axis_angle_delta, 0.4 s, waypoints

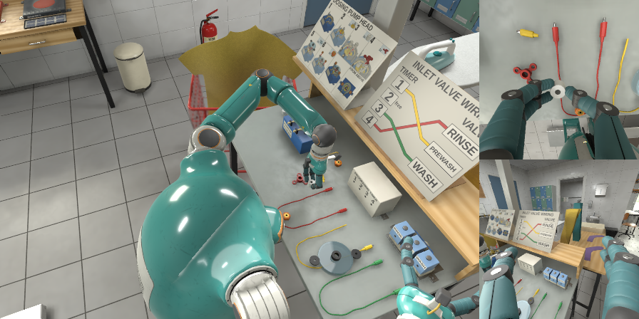R 376 -326 427, 88 47 -7, 48 -88 4, 126, tips 0 -75 146, 12 74 147, -12 74 147. L 394 142 98, 0 0 -100, -12 -99 0, 16, tips 0 17 145, 12 -15 146, -12 -16 147. Base. Camera -79 -435 1050, 21 61 -76, 94 -34 -1

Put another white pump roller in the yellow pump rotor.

right position: 0.0 0.0 0.0; rotation: -0.81 0.28 -0.51 0.1
left position: 6.1 11.1 6.9; rotation: 1.00 0.01 0.00 0.1; gripper: 0.1; thumb: 0.0 -0.4 -0.1; index: 0.0 0.3 -0.1; middle: 0.0 0.3 -0.2
